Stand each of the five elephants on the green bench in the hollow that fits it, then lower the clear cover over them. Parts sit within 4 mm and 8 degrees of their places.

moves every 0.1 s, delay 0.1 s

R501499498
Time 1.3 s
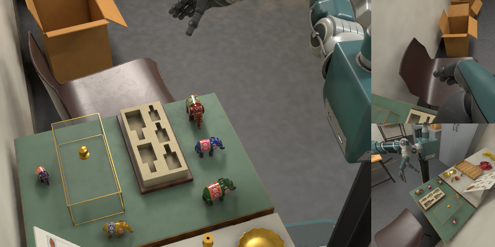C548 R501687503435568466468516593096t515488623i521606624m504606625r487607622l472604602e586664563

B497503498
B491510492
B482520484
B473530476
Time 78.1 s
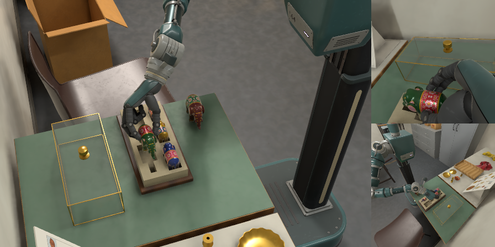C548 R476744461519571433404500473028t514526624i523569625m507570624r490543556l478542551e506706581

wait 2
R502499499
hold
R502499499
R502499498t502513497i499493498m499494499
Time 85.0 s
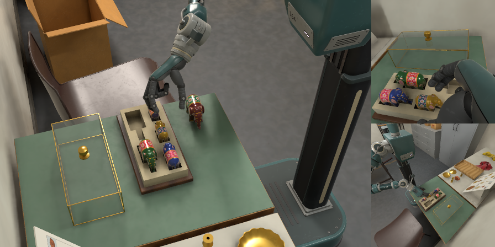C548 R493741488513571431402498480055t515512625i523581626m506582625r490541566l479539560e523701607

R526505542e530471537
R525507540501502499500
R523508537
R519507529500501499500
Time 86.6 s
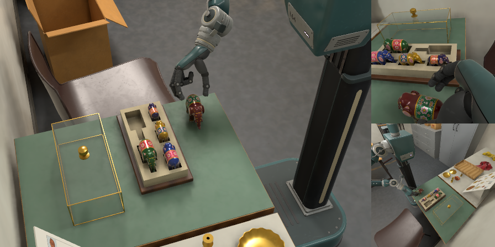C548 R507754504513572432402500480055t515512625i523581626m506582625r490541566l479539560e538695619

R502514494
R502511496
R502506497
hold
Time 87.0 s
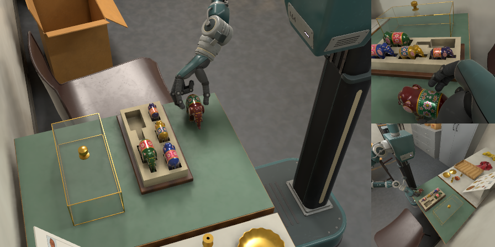C548 R508759503513572432402500480055t515512625i523581626m506582625r490541566l479539560e538699617

hold
Rt500504500i500497500m500497500
Rt500509500i500492500m500491500
R500500500t500513500i500488500m500488500
Rt500503499i500498499m500499499
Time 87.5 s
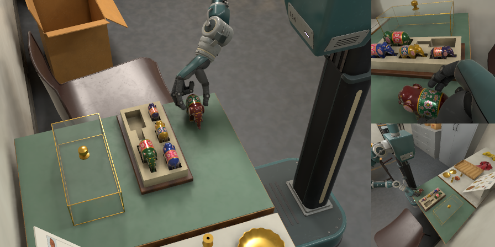C548 R508759503513572432402500481043t515518625i523576626m506576626r490541566l479539560e538699617

Rt501508498i500496499m500496499r500500499l500501499
Rt501513497i500494498m500495498r500500497l501500497
Rt501516497i500492499m500492499l501500497
Rm499493498r500500497l501500497
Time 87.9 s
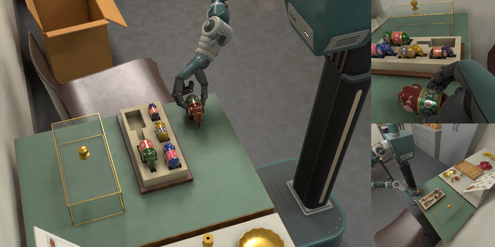C548 R508759503513572432402500481034t515523624i524572625m507572625r490541564l479539558e538699617

Ri499492499m499492498r500500497l501500497
Rt502514497
Rr500500497l500500498
Rm500493498l500500498
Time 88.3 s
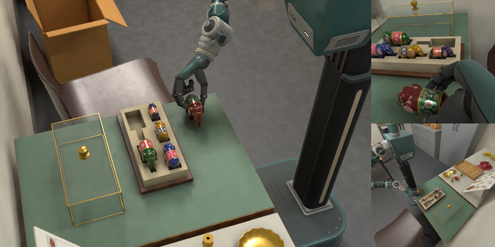C548 R508759503513572432402499481033t515523624i524571625m506572625r491540560l479539554e538699617

Rr499500497
R501498499l500501498
R501491499
R498482498500499500500r500501499
R487474494499499500500
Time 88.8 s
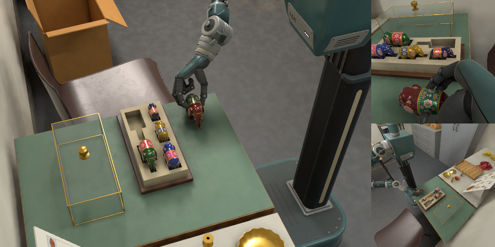C548 R508756503513572432402500480033t515523624i524571625m506572625r490540557l479540552e537697617

R475470490498499500500t502515497r500501499l500501499e483484497
R466469486498498500500
R460470484498498500500
R457474482497498500500r500502499l500501500
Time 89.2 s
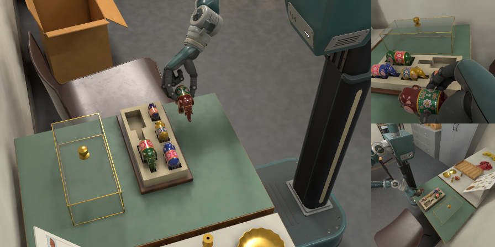C548 R496744498515571431402499478033t515524624i524571625m506572625r490541557l478541551e528692614

R455479482497498500500
R456488482497498500500
R458497483497499500500
R467502486497499500500
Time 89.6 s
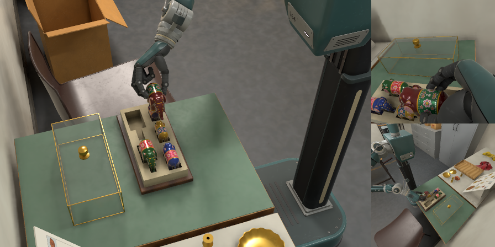C548 R476737491518567428403499475033t515524624i524571625m506572625r490543556l478542551e518692607

R476503490498499500500
R488501495
hold
hold
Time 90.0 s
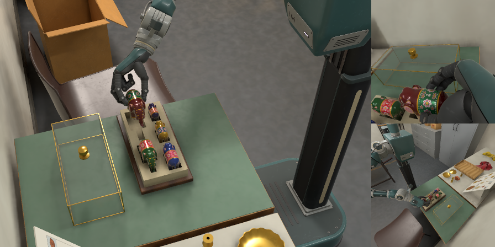C548 R467738487519565427403499474033t515524624i524571625m506572625r490543556l478542551e514692603

hold
R500508501499501500500
R499516502498502501500
R500517502
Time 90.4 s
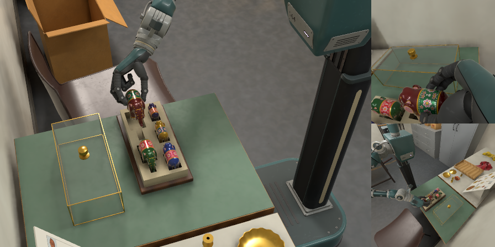C548 R467740488518565426403498475033t515524624i524571625m506572625r490543556l478542551e515695603

R501513501499501501500e502506499
R501507500
hold
hold
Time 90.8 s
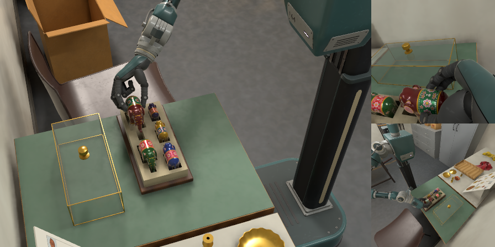C548 R466745489516564425403497476033t515524624i524571625m506572625r490543556l478542551e516696603

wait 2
R501500499499499500500
R501502499498499500500
R501504499498499500500
R501505499
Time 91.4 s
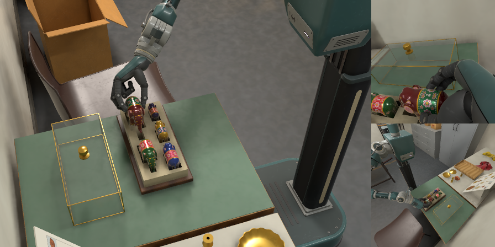C548 R466745488517563424403496475033t515524624i524571625m506572625r490543556l478542551e516697603

R501504499
R502504499
R501504499
R501505499
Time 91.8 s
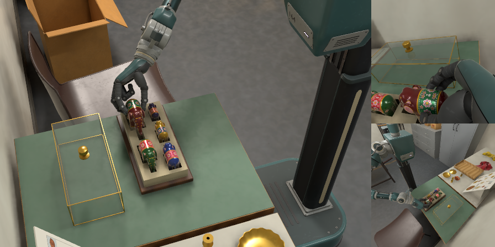C548 R466748488517562424403496475033t515524624i524571625m506572625r490543556l478542551e516698602

R501505499
R502504499
R502504499
R502504498
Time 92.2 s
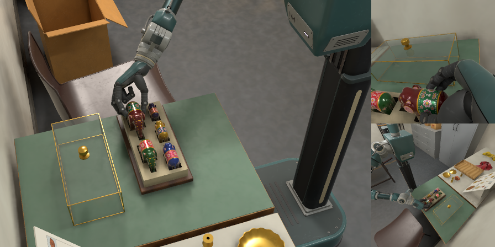C548 R466750488517562424403496475033t515524624i524571625m506572625r490543556l478542551e517700601

R502504498
R502505499
R501505500
R501504500
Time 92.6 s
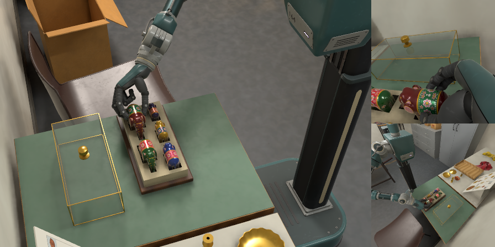C548 R466752488517562424403496475033t515524624i524571625m506572625r490543556l478542551e517701601

R501504499
R502505499
R501499500
hold
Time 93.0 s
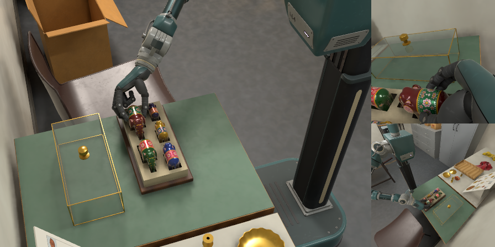C548 R466753488517562423403496475032t516524624i524571625m506571625r490543556l478542551e517702601

R501499499
hold
hold
hold
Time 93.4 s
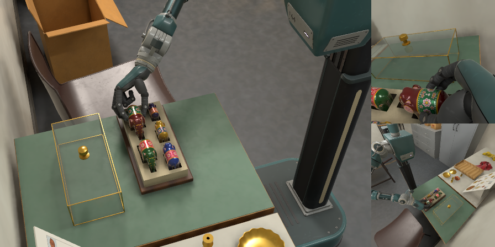C548 R466753488517562424403496475032t515524624i524571625m506571625r490543556l478542551e517702601

R502500499t500511497i498494498m501494498
Rt500504499i499498499m500498499
Rt500499500i500501500m500501500
hold
Rt500499500i500502500m500502500
Rt500498500i500502500m500502500
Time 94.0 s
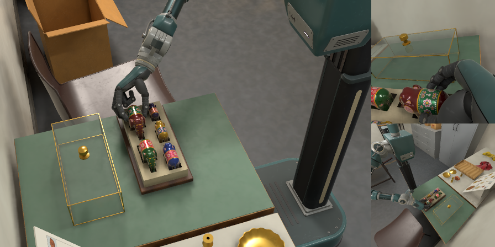C548 R466753488517562424403496475037t515522624i524573625m506574625r490543556l478542551e517702601

Rt500494500i500505500m500505500r500500501l500500501
Rt500493500i500505500m500505500r500498504l501498503
Rt500495500r500499503l500499503
Rr500498506l501498505
R502499499l500499503
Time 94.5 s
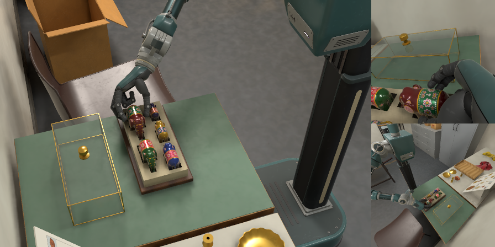C548 R466753488517562424403496475048t515515624i524578625m506579625r490541559l478540554e517702601

R502494499r500500504
R501488500r500500502l500500502
R500482500r500500502
R501479500r500500502
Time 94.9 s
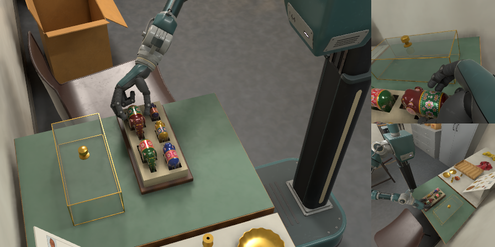C548 R466750488517562424403496475049t515515624i524579625m506579625r490541564l478539557e516699602

R502485499l501500501
R502494499r500500501l501500501
hold
hold
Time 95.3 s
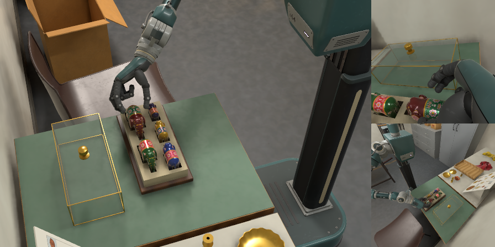C548 R466745488517562424403496475049t515515624i524579625m506579625r490540566l479539559e516697602

hold
Rt500498501i499503501m500496499
Rt500490501i497512502m499481489
Rt500481500i495521500m499468470
Rt500478499i494520498m500473460
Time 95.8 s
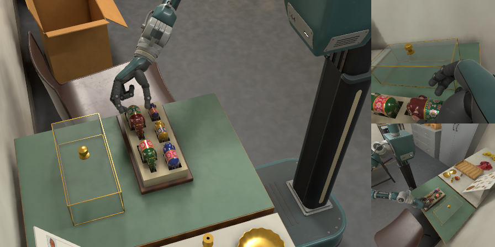C548 R466745488517562424403496475055t515505625i521592627m505558612r490540566l479539559e516697602

Rt500483498i494514497m501487467
Rm501496480
hold
Rm500499495
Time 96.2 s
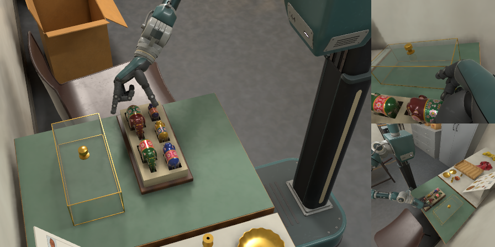C548 R466745488517562424403496475071t515488623i515605624m506544576r490540566l479539559e516697602

R500499499t500501501i500498501
R496495494500499500500t500507501i500493501
R490490488501497500500t500512501i500488501
R483487480503495500500t500514501i500487500
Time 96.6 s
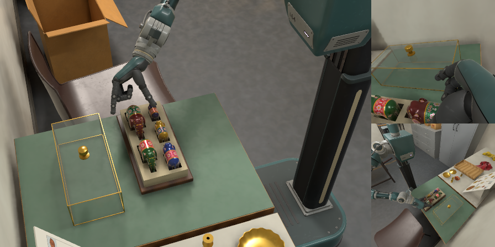C548 R464743486519562424404497473061t515494624i515597625m506544574r490540566l479539559e513695600

R478485475504494501500i500488500
R479487477503494501500i500487500
R484490482503496501500t500503498i500487500
R487491485503497500500t500508499i500489500e480466477
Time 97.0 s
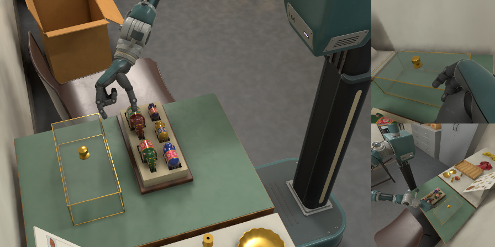C548 R455738476524566429406497466042t515505624i515580625m506544574r490540566l479539559e500683589

R489492486502496500500t500511500i500495500e480464472
R485492485502497501500t500512500i500497500e484471473
R483494482503497501500t500502500i500497500
R482493478503495501500i500499500
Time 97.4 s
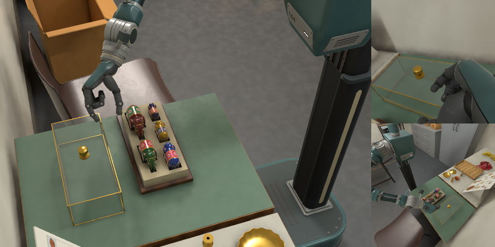C548 R448735470527568432408498461027t515516624i515574625m506544574r490540566l479539559e494673579

R482493477503494501500t500502500
R479494474503494501500i500497500
R476496471504494501500t501511499i501490498m500500498r500500498l500500499
R478498474504494501500t500503500i500501500m500500501r499500500l500500501
